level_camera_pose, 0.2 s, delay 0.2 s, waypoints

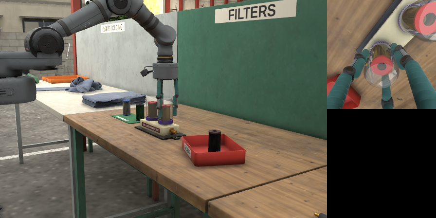R 7 265 1368, 0 100 0, -42 0 91, 58. Camera 357, 0 18 98, 100 0 0
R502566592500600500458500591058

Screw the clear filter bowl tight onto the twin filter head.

R502567592499600500545500589046
